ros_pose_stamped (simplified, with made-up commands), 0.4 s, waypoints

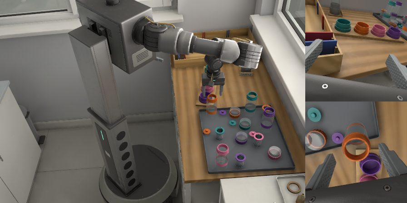R 317 -375 166, 0 0 -100, -72 69 0, 75. L 446 123 113, 38 -91 -17, -92 -39 0, 110. Base. Camera -691 -1180 1305, 45 59 -68, 74 -67 -9
right_pose: {position: {x: 0.3166, y: -0.3754, z: 0.1660}, orientation: {x: -0.393, y: 0.920, z: -0.001, w: 0.001}}
right_gripper: {position: 0.0745}
left_pose: {position: {x: 0.4465, y: 0.1233, z: 0.1130}, orientation: {x: 0.639, y: -0.423, z: 0.535, w: 0.356}}
left_gripper: {position: 0.1100}
base: {forward: 0.0000, left: 0.0000, turn_left: 0.000}

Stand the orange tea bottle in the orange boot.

right_pose: {position: {x: 0.3173, y: -0.3755, z: 0.1207}, orientation: {x: -0.393, y: 0.920, z: -0.001, w: 0.001}}
left_pose: {position: {x: 0.4467, y: 0.1234, z: 0.1128}, orientation: {x: 0.639, y: -0.423, z: 0.535, w: 0.356}}
